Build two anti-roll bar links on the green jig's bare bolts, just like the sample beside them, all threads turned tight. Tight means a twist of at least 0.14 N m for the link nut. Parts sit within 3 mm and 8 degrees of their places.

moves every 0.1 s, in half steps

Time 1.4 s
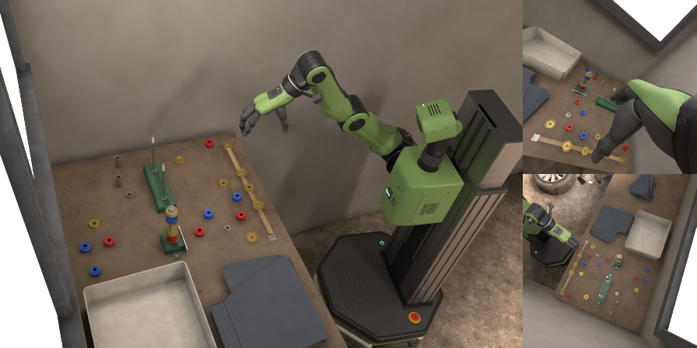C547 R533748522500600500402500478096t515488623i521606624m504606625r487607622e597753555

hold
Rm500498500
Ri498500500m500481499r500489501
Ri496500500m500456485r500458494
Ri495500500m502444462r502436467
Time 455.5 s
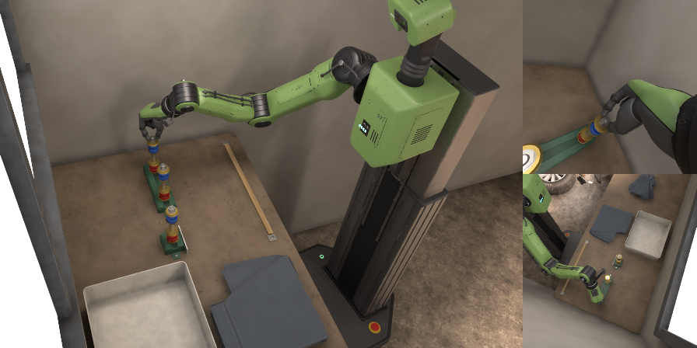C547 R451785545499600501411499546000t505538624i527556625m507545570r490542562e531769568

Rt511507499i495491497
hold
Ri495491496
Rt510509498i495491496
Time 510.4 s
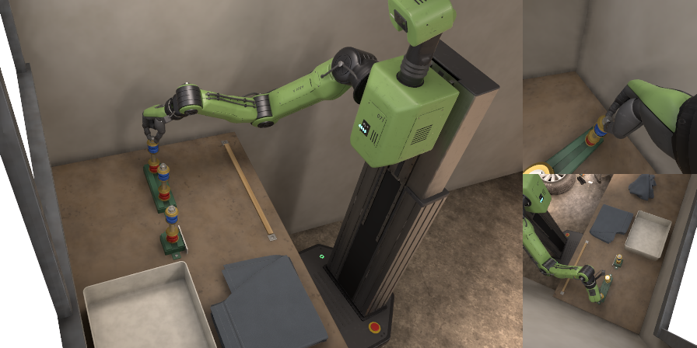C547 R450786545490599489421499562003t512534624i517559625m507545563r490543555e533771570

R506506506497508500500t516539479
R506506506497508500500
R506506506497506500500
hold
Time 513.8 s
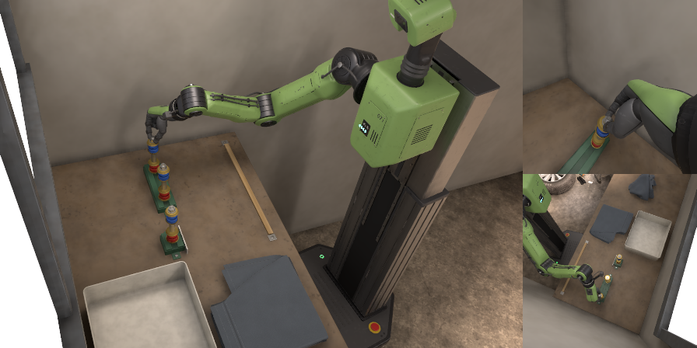C547 R451786545478595480433500574003t513534624i517559625m507545563r490543555e536772572

R506508506497506500500
hold
R504508504499506499500
R504508504497506500500
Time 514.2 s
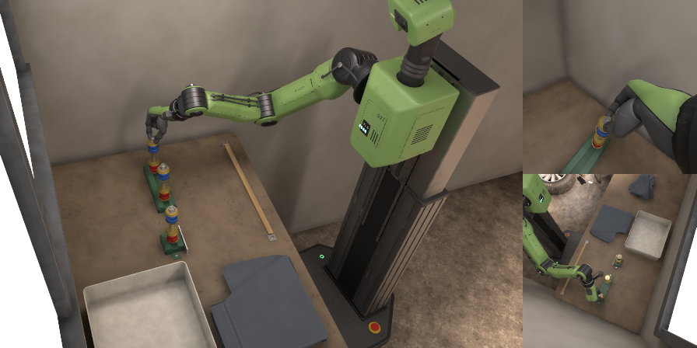C547 R451786545477595479434501575003t512534624i517559625m507545563r490543555e536772573

R504508504497506500500
hold
R504508504499504499500
hold
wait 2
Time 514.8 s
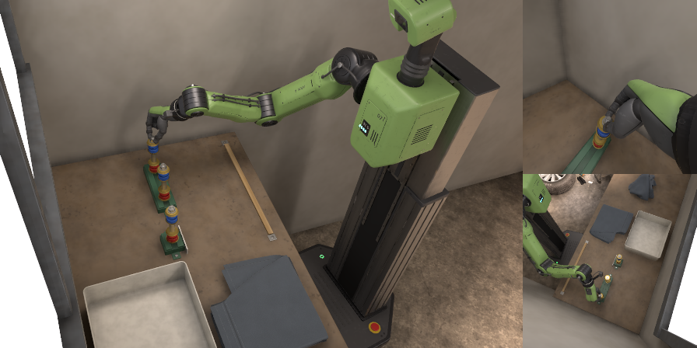C547 R451786545475594478435501576003t513534624i517559625m507545563r490543555e536772573

hold
R504508504499506499500
R506508506497508500500
R506508506497506500500
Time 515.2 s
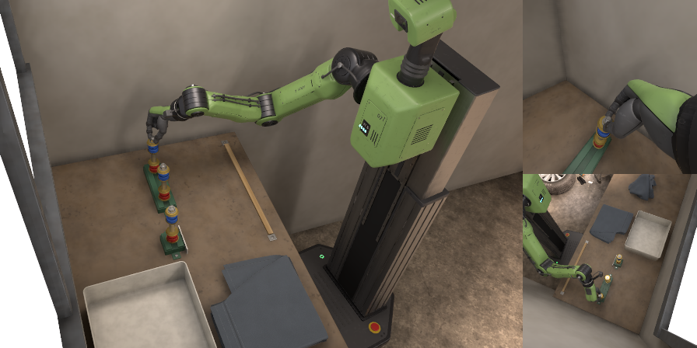C547 R451786545475594478436501577003t513534624i517559625m507545563r490543555e537772573

R506508506497506500500
R506508506497506500500
hold
R506508506499506499500
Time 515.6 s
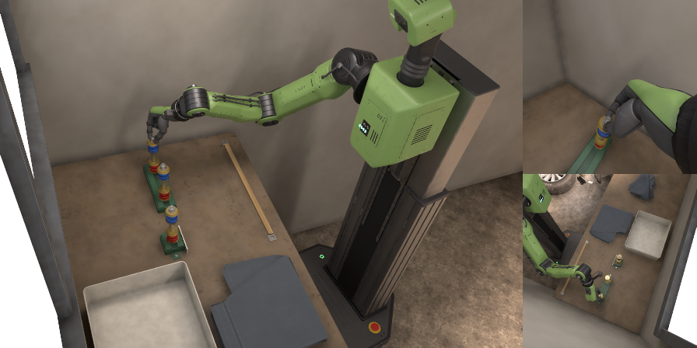C547 R451786545473593477438501578003t513534624i517559625m507545563r490543555e537772574

R506508506497506500500
hold
R506508506499504499500
R504508504499504499500
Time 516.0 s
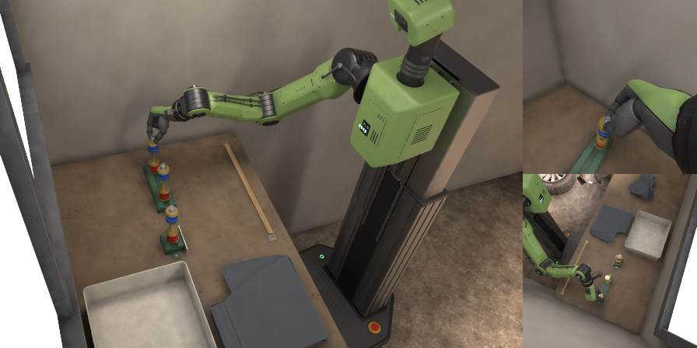C547 R451786545471593476439502579003t513534624i517559625m507545563r490543555e537773574

R504508504497506500500
hold
hold
R504508504499504499500
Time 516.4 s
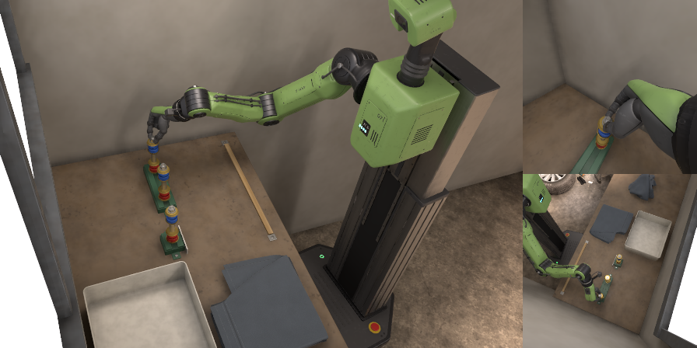C547 R451786545470592475440502580003t513534624i517559625m507545563r490543555e538773574

hold
hold
hold
hold
R500500500500500500500
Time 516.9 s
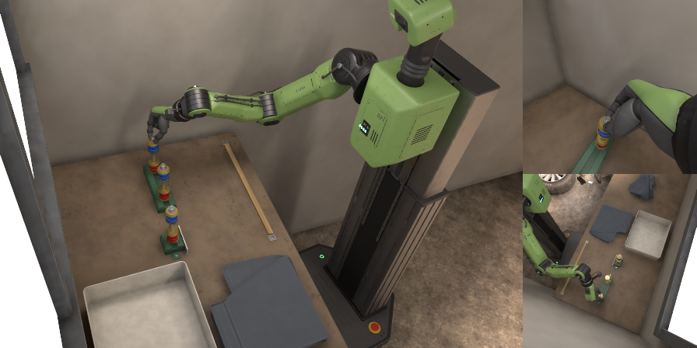C547 R451786545470592475440502580003t513534624i517559625m507545563r490543555e538773575

hold
hold
hold
Rt512526490i503478491
Rt502504499i500496499
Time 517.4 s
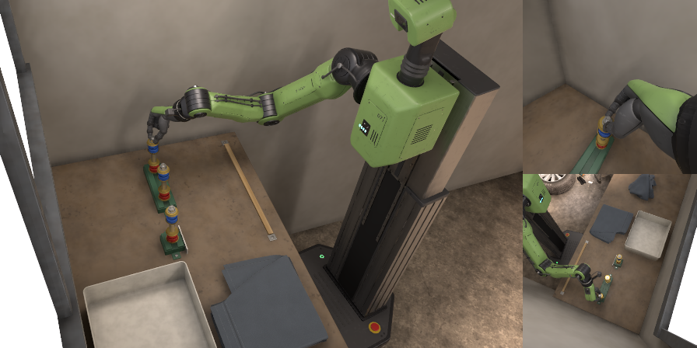C547 R451786545470592475440502580004t513534624i518559626m507545563r490543555e538773575

Rt500499500i499501500
Rt499497500i498502500
Rt501497500i499503500
Rt501494500i499506500m500500502r500499502
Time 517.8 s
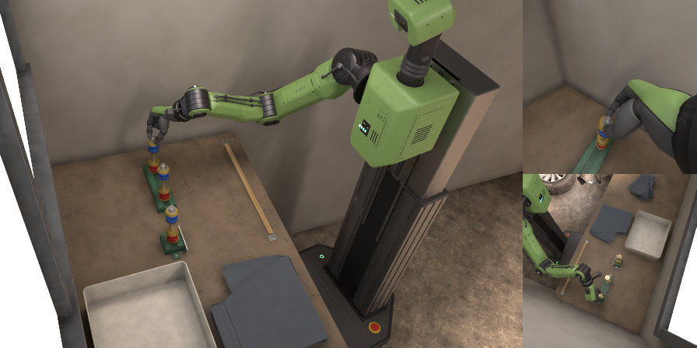C547 R451786545470592475440502580009t512530624i517562626m507545563r490543555e538773575

Rt502491500i498510499m500499505r500499505
Rt502494500i499507500m500499506r500499505
Rt502498500i499503500m500500506r500499505
Rm499500506r500499505
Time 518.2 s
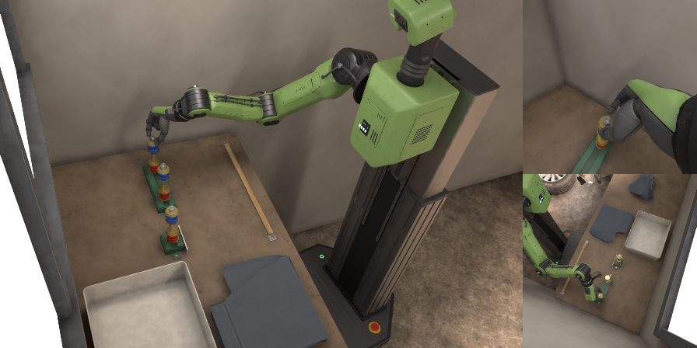C547 R451786545470592475440502580019t515524624i515570626m507545569r490542561e538773575

Rm499499505r500499504
Rm500499504r500499504
R501500501m500500502
R503500503500502497500m500500501
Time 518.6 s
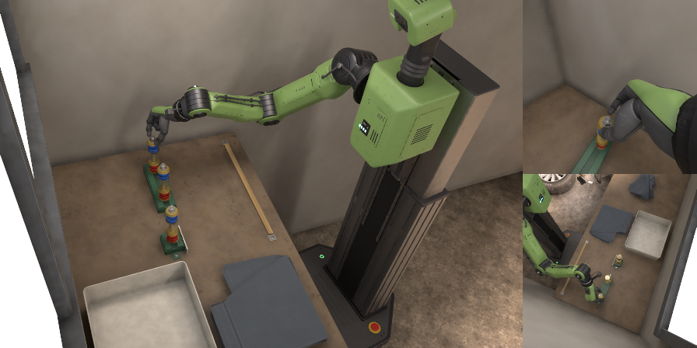C547 R451786545470592475440502580017t515524624i515570626m506544574r490541566e538773575

R504502501
hold
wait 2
Rt500493500i500507500
Rt500485500i500515500
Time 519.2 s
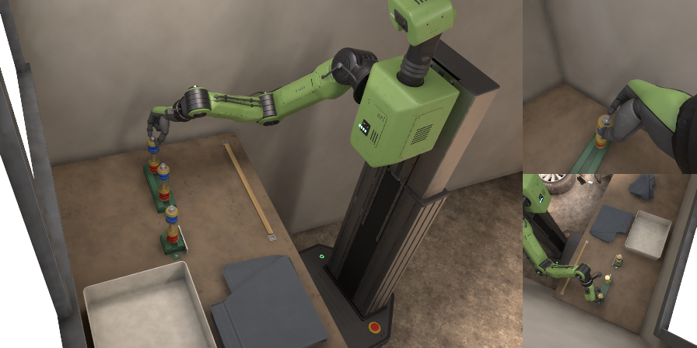C547 R452787546470592475441503581019t515523624i515570626m506543574r490541566e538773574

R500498500
hold
hold
hold
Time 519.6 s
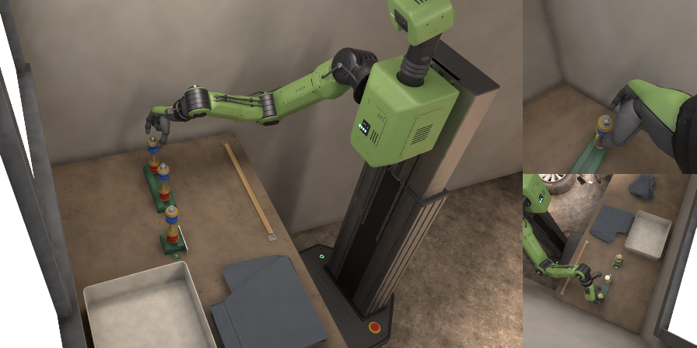C547 R451786546470592475441503581040t515509624i515584626m506543574r490541566e538773574

hold
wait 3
R506492500
R517472500503502500500
R531452497
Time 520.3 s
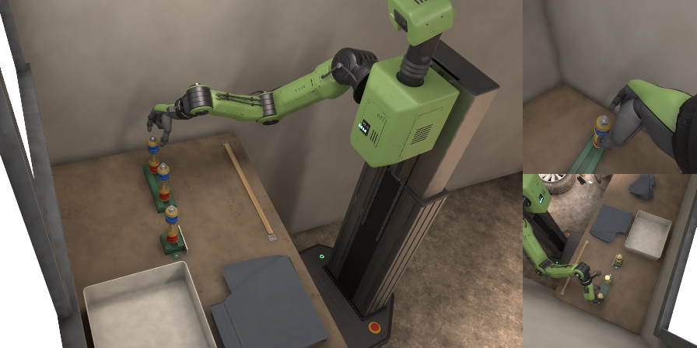C547 R454783546470592476441502581040t515509624i515584626m506543574r490541566e537772575

R545436492503500503500
R552434490503498503500
R545444492503498503500
R530462496503498503500
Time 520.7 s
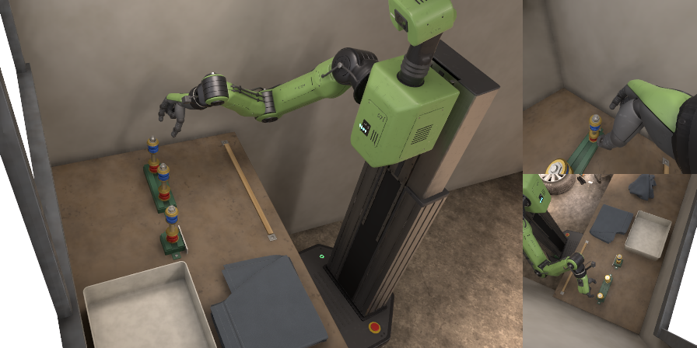C547 R463770544468592478441499581040t515509624i515584626m506543574r490541566e536771576

R514482497
R504494499500500500500
hold
hold
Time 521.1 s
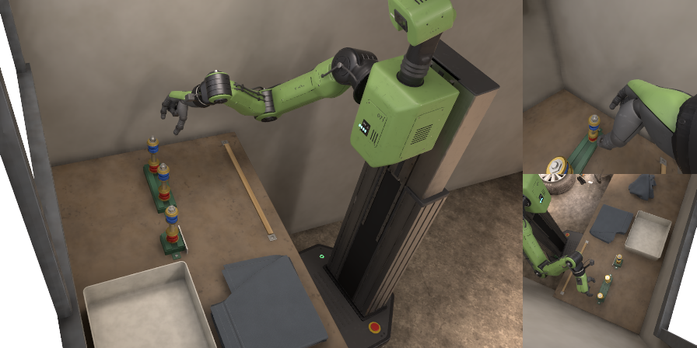C547 R464769544468592478441499580040t515509624i515584626m506543574r490541566e536771576

hold
hold
hold
hold
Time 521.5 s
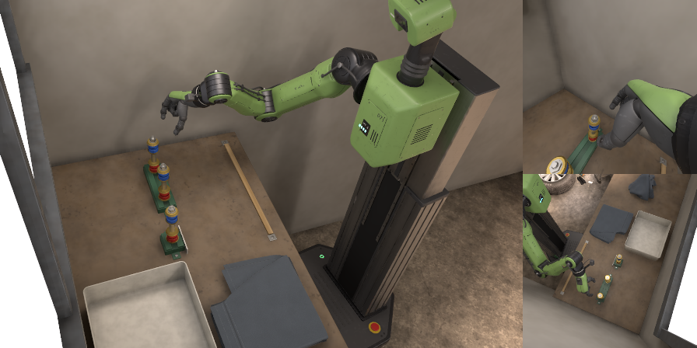C547 R464769544468592478441499580040t515509624i515584626m506543574r490541566e536771576

hold
hold
hold
hold
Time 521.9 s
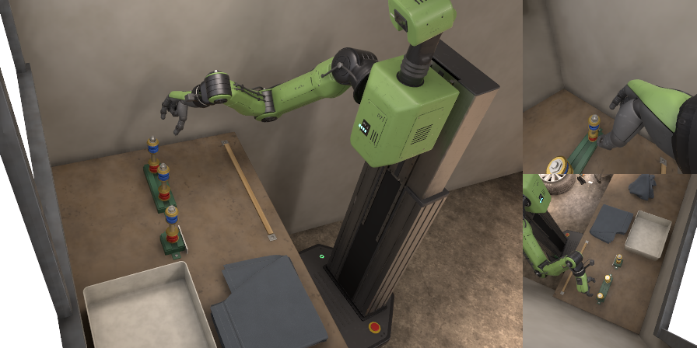C547 R464769544468592478441499580040t515509624i515584626m506543574r490541566e536771576

done
